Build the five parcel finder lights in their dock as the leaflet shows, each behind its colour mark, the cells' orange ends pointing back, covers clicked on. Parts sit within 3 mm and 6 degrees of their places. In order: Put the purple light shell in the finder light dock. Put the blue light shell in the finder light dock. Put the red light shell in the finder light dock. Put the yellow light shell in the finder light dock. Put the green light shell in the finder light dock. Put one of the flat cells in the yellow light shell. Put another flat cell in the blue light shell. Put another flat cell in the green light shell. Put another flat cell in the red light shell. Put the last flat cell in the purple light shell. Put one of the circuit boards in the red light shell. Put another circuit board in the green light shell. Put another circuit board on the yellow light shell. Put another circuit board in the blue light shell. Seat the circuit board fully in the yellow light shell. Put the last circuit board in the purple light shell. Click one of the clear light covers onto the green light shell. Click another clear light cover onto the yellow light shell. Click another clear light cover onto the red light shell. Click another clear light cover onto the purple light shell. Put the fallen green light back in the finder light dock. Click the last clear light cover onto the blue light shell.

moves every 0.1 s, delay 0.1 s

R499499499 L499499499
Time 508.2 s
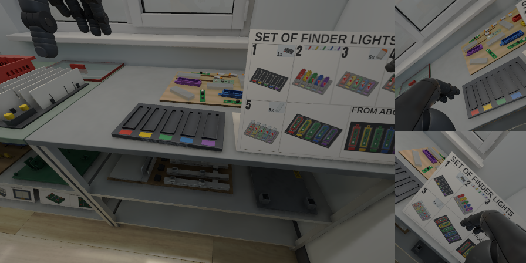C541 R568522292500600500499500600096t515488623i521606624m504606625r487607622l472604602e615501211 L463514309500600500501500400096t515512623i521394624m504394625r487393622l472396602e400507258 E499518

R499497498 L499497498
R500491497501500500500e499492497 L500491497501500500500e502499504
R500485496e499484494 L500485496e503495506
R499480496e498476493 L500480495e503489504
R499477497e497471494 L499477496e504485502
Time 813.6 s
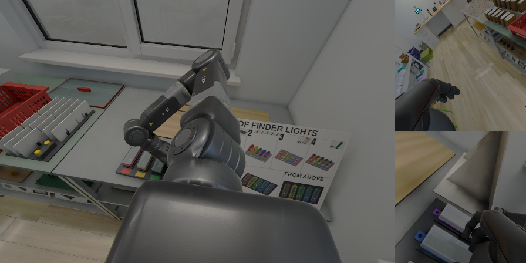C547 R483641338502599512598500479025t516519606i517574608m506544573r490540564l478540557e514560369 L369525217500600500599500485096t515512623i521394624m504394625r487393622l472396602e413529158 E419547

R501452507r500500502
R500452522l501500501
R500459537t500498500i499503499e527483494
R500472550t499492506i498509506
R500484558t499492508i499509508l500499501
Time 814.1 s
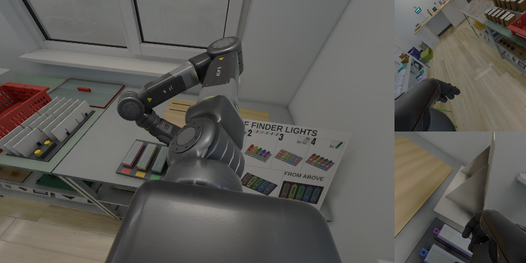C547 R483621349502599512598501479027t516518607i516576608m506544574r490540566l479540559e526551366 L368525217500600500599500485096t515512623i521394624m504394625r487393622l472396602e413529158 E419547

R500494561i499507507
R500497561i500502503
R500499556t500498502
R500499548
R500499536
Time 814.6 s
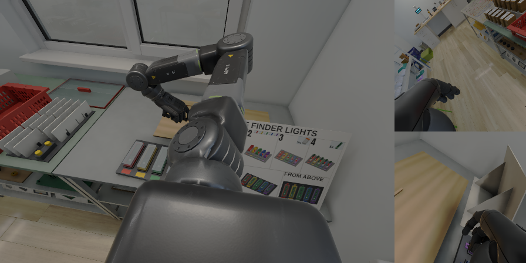C547 R483619381502599511598500479040t515509615i515584616m506544574r490540566l478539559e527549365 L368525217500600500599500485096t515512623i521394624m504394625r487393622l472396602e413530158 E419547

R500499526
R500500514
hold
hold
hold
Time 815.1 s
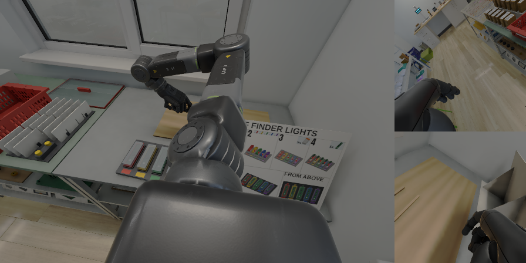C547 R483619388502599512598500479040t515509616i515584616m506544574r490540566l478539559e526550366 L368525217500600500599500485096t515512623i521394624m504394625r487393622l472396602e413530158 E419547

hold
hold
hold
hold
hold
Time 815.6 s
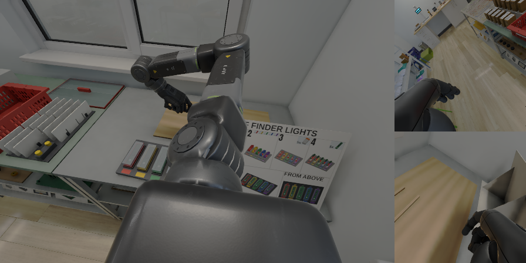C547 R483619388502599512598500479040t515509616i515584616m506544574r490540566l478539559e526550366 L368525217500600500599500485096t515512623i521394624m504394625r487393622l472396602e413530158 E419547

hold
hold
hold
hold
hold
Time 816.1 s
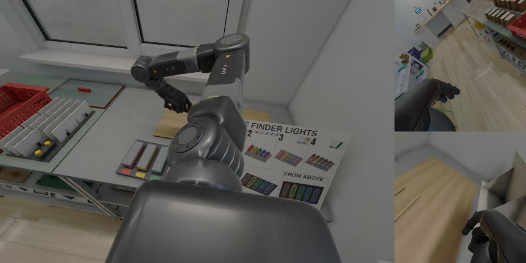C547 R483619388502599512598500479040t515509616i515584616m506544574r490540566l478539559e526550366 L368525217500600500599500485096t515512623i521394624m504394625r487393622l472396602e413530158 E419547

done
